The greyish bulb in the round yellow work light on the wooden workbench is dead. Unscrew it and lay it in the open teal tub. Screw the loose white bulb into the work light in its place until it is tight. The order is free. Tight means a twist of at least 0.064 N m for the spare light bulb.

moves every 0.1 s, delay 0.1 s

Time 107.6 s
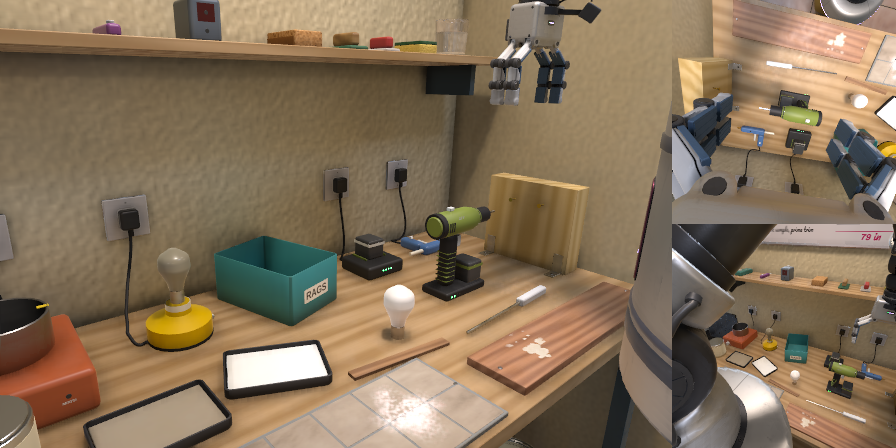C516 R583509464500600500418500442120e590397397

hold
R500503500
R500509500e500509500
R500518500e500518500
R500525500e500524500
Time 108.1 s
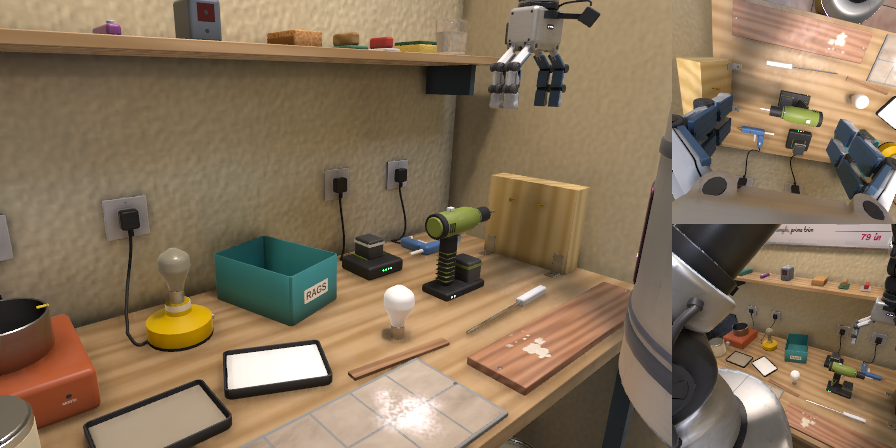C516 R583511464500600500418500442120e590398398

R500528500e500525502
R500525500e500523501
R500523500e500522500
R500521500e500521499
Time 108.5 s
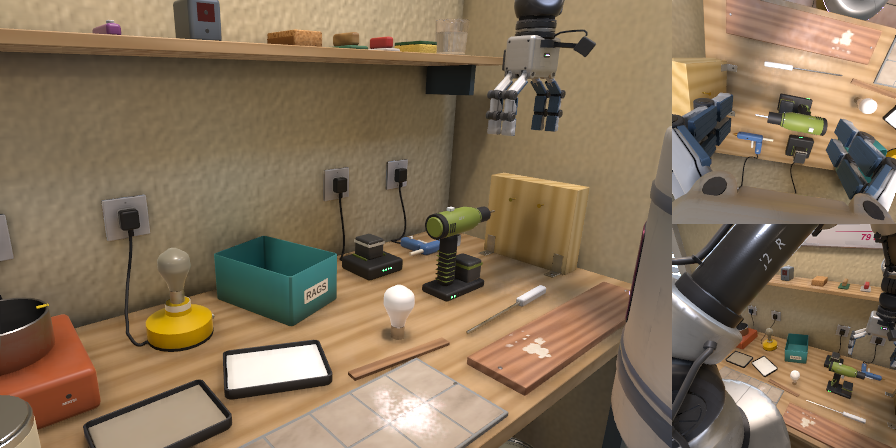C516 R583522464500600500418500442120e590408398

R500517500e500520498
R500510500e500514497
hold
hold
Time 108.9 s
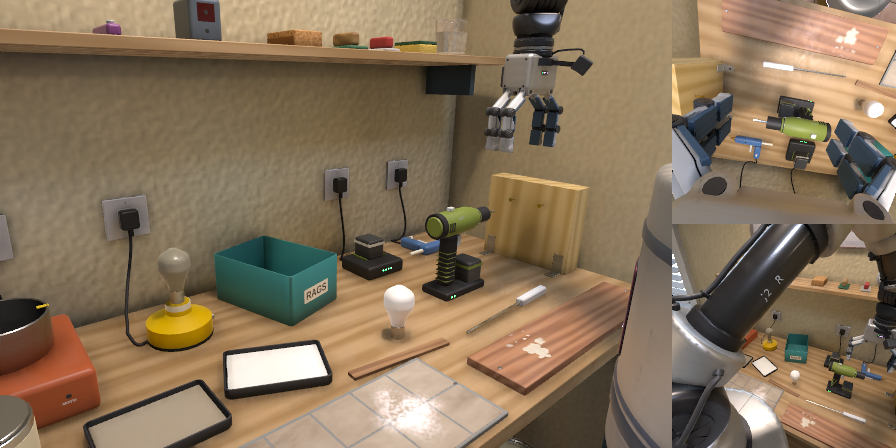C516 R583528464500600500418500442120e590416397

hold
hold
hold
R493501498500502500470
R484502495501504501500
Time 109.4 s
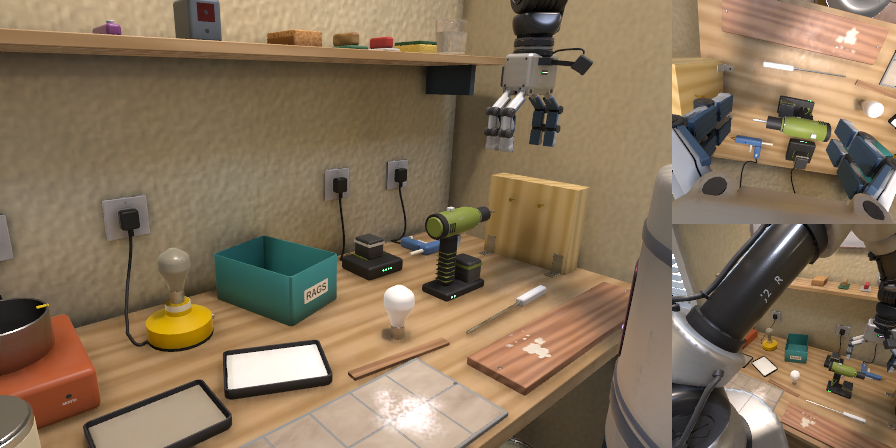C516 R583528464500600500418500442120e590416397

R470505491502509502500
R459507488503515502500
R449509485503520503500
R443509483503523504500
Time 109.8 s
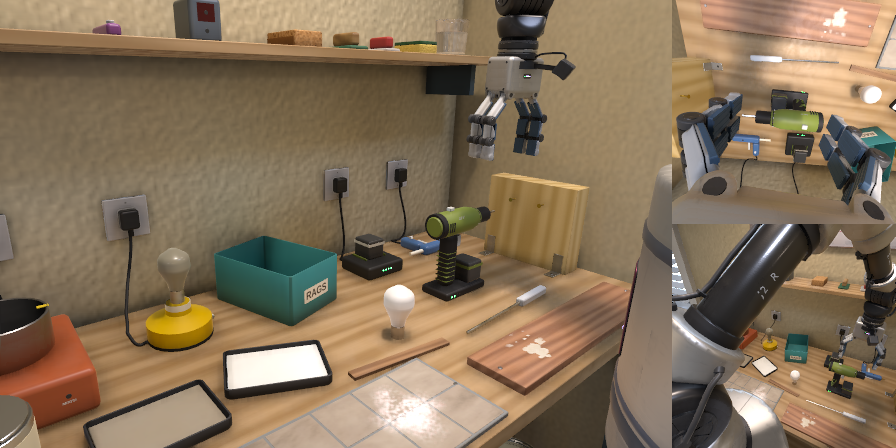C516 R572530461498600503412500453100e585415396

R441510482503525505500
R440510482504525506500
R440510482503525507500
R440510482503525507500
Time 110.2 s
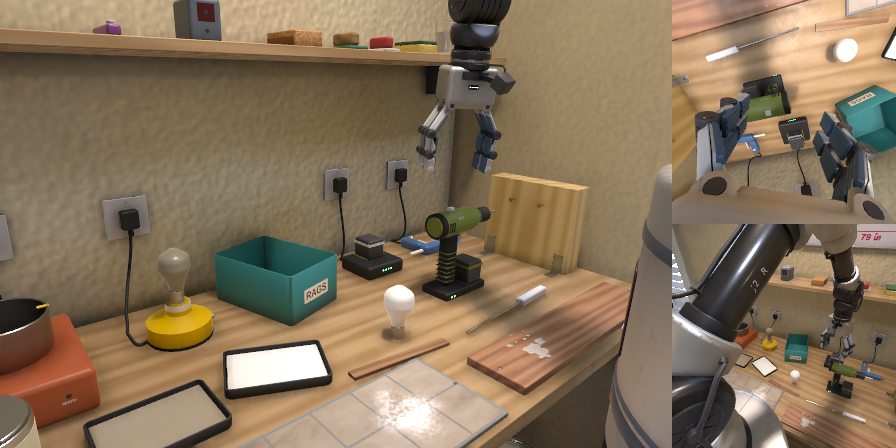C516 R548534454494599509401496486090e574414392

R440510482502525507500
R440510482502525508500
R441509483502524508500
R441510482501524508500
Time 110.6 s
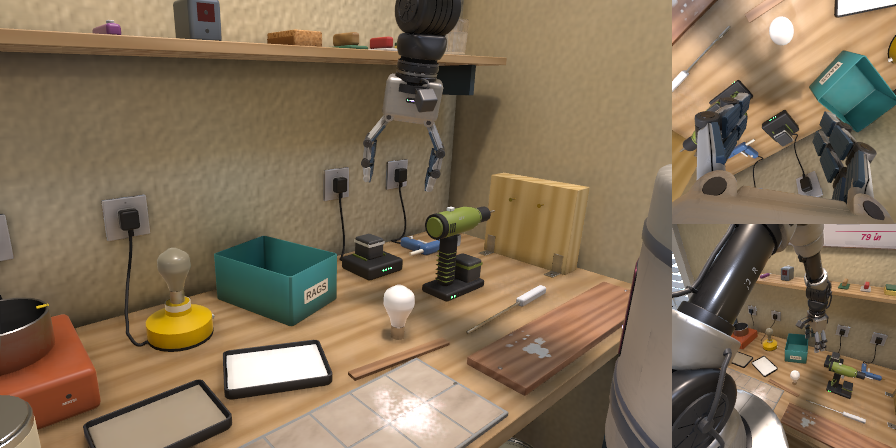C516 R523538448490598516403486521090e561417388

R440510483501524509500
R440510483501525510500
R441509483501524510500
R440510482500524510500
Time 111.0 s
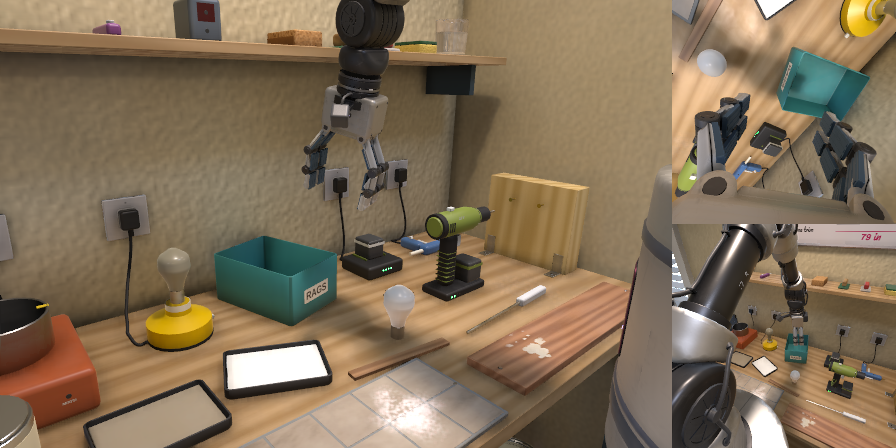C516 R499542441485596522418475552090e548422384

R440510482500524511500
R440510482500524511500
R441510482500524511500
R441510482499523512500
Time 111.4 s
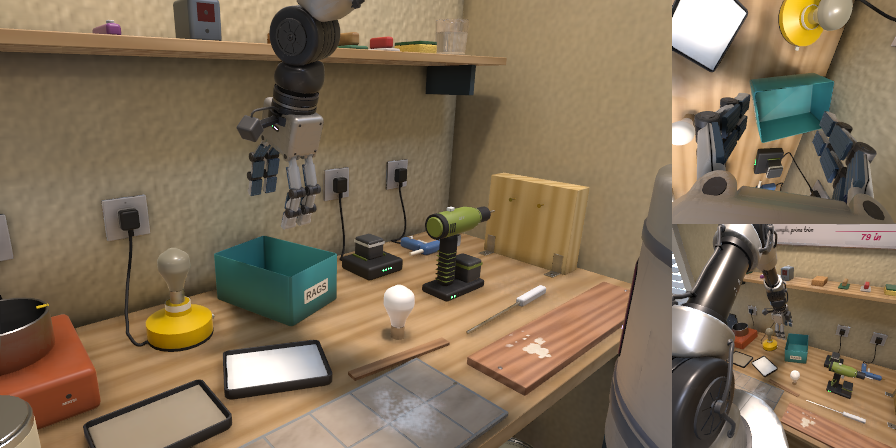C516 R474546434480594529445465576090e535431378

R441510483499523512500
R442509484499522512500
R449508485499518511500
R459507488499513509500
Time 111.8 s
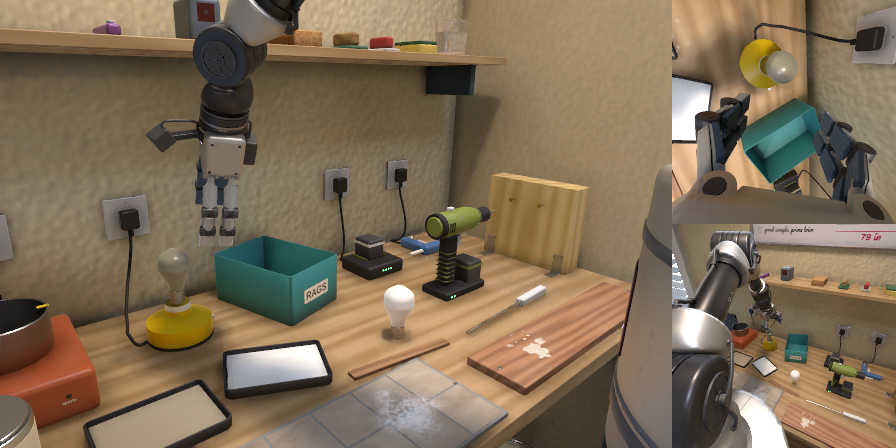C516 R449550427476591535478460589090e524445372

R473504493500508506500
R485502496500504503500
R493501499500502501500
R498500500
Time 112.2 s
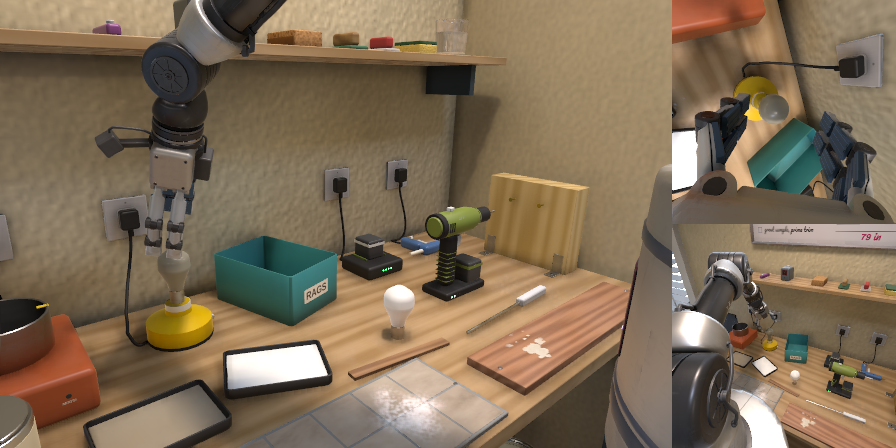C516 R436552423474589538494459591090e518455369

hold
hold
hold
R500506502
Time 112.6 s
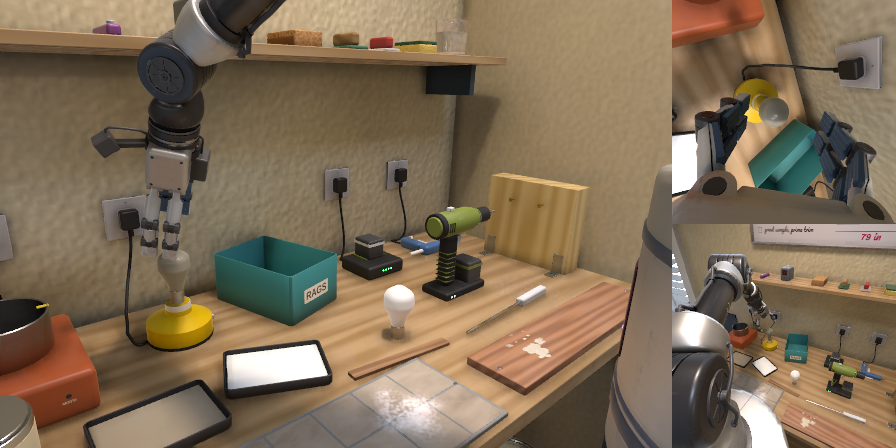C516 R436552423474589538495459591090e518456368

R500513503
R499524505
R498530506
R500531506
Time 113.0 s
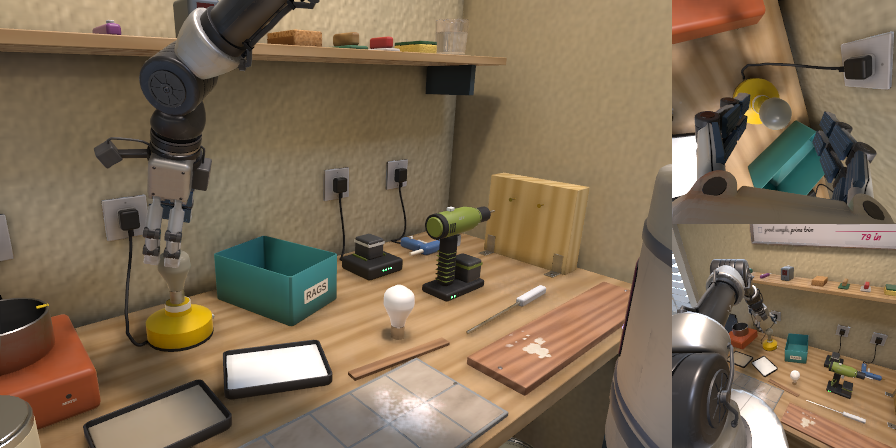C516 R436557424474589538495459591090e518460369

R500524505
R499515503
R499508501
R500503501
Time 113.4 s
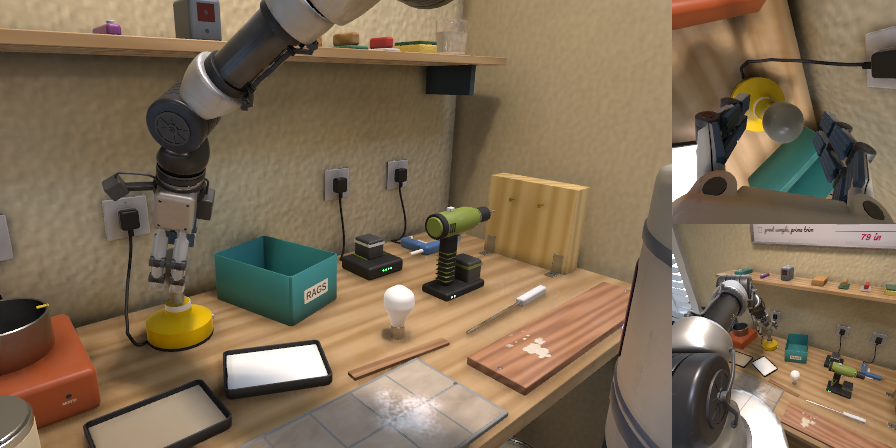C516 R436567426474589538495459591090e517470371

hold
R500500500
hold
hold
R501500500500500500474
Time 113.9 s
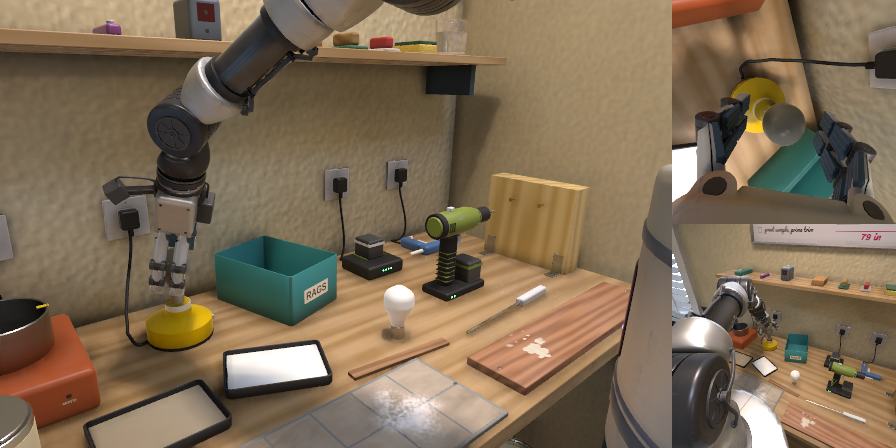C516 R436568427474589538495459591090e517471371

R502500500500500500460
R502500501500500500460
R501501500500500500461
R500501500
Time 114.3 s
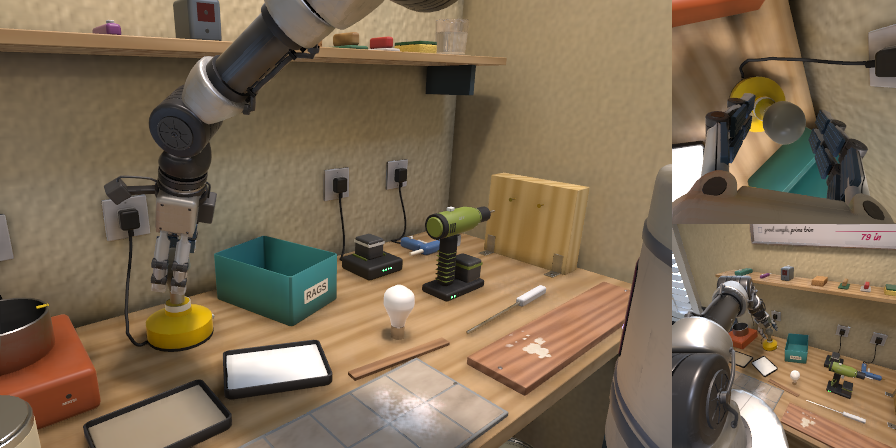C516 R436568427474589538495459591075e517471371

hold
hold
hold
hold
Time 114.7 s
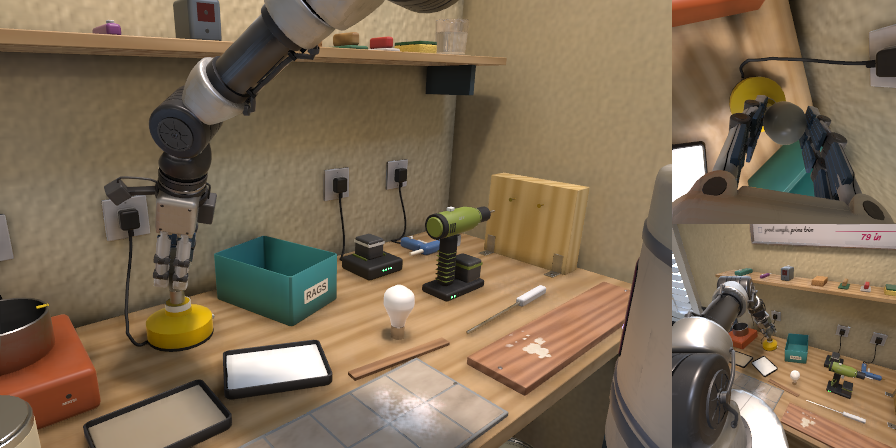C516 R436568427474589538495459591050e517471371

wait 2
R500502500
R500503500500499500500
R500503500500495498500
R500503500500488496500
R500503500501478494500
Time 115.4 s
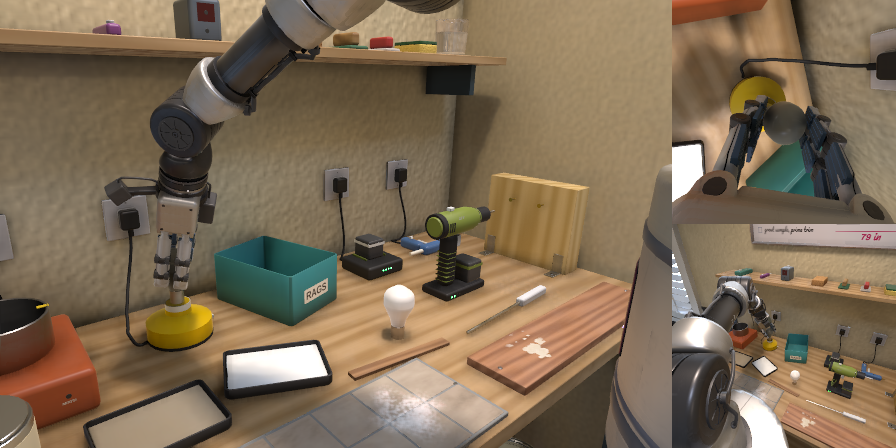C516 R436568427473589537490459591050e517471371

R500503500502470492500
R500503500504464491500
R500503500506461491500
R500502500507459492500
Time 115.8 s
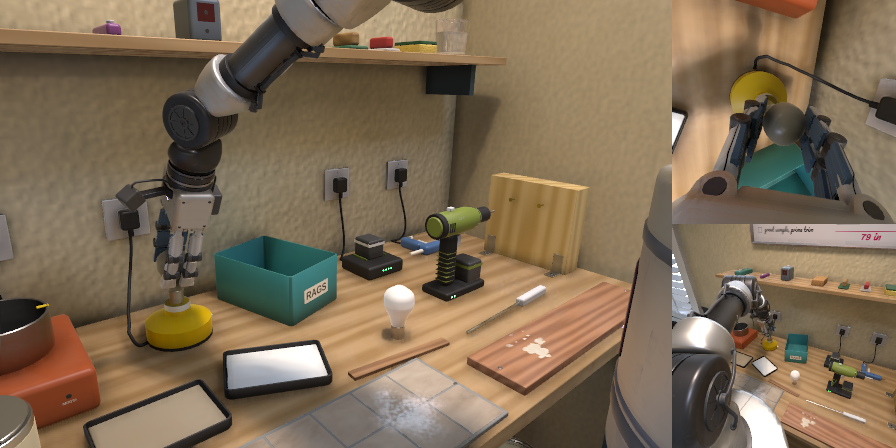C516 R435568427468590528450459576050e519470374

R501502500508459493500
R501501499508459494500
R501501499509459496500
R500501499510460498500
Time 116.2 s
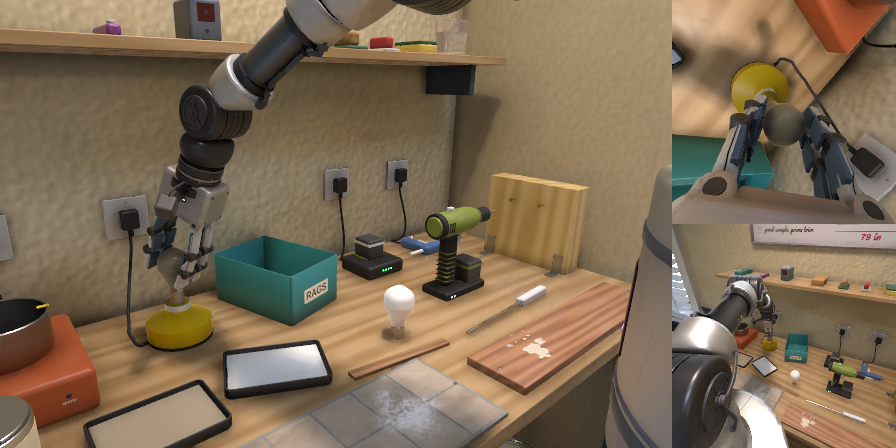C516 R436568427463591517414459530050e521470378

R500501500510461500500
R500501500511461501500
R500501500511462503500
R500501500510464505500
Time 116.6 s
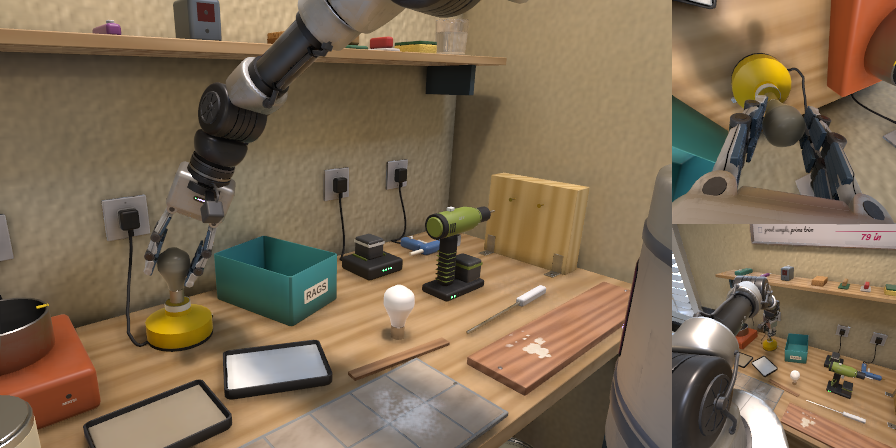C516 R436568426456590507412459474050e523471381

R500501500509468506500
R500501500507476506500
R500501500505484505500
R500501500502492503500
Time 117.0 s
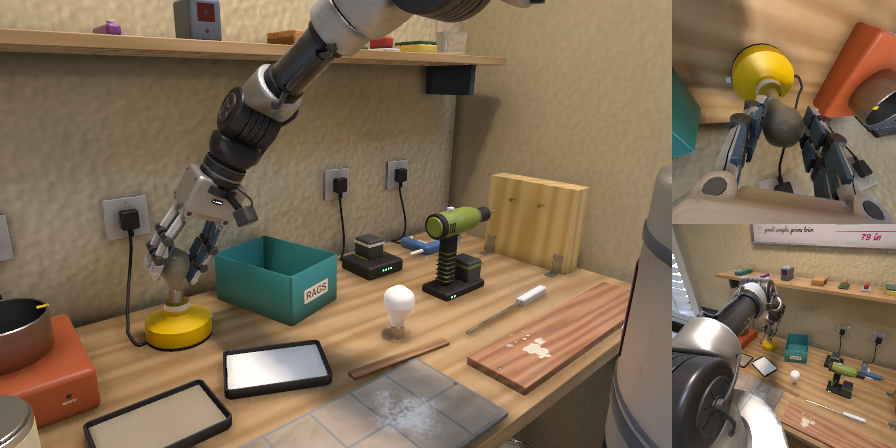C516 R436568426449586499433460438050e525471385

R499501500500498502516
hold
hold
R500500500500500500500
